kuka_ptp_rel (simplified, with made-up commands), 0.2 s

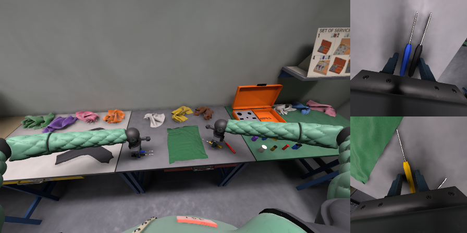R joints 60 63 -94 113 63 -68 1, 604 -343 815, 0 0 -100, 82 -57 0, 35. L joints 64 52 -100 117 60 -71 -18, 580 209 815, 0 0 -100, -100 0 0, 53. Torso joints 820. Base. Head -5 44. Camera 144 -8 1582, 71 -6 -70, -9 -100 0

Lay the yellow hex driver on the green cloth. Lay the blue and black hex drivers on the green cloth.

R: PTP_REL {A1 -0.02, A2 0.02, A3 0.00, A4 -0.02, A5 0.03, A6 0.03, A7 -0.05}
R: GRIP(31.1)
L: GRIP(50.2)
